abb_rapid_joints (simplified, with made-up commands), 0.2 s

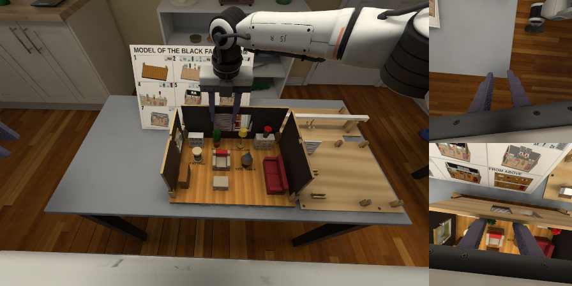R joints 96 5 -105 65 -80 79 -122, 546 -13 148, 4 0 -100, 1 -100 0, 55. L joints 111 87 -88 118 102 -109 -43, 330 410 286, 0 0 -100, -97 -23 0, 30. Torso joints 384. Base. Head 2 54. Camera 143 2 563, 59 2 -81, 3 -100 0
T_ROB_R: MoveAbsJ [96.0,5.4,-104.9,64.7,-80.5,78.6,-122.4], v10, fine, tool0;
T_ROB_R: g_MoveTo 55.1;
T_ROB_L: MoveAbsJ [111.0,87.0,-88.4,118.4,102.2,-109.1,-43.0], v10, fine, tool0;
T_ROB_L: g_MoveTo 30.1;
Set_torso [384.1];
Set_base [0.0,0.0,0.0];
Set_head [1.9,54.1];

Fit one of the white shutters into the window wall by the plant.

T_ROB_R: MoveAbsJ [96.1,5.5,-104.9,64.8,-80.5,78.6,-122.4], v10, fine, tool0;
T_ROB_R: g_MoveTo 70.1;
Set_base [0.2,0.0,0.0];
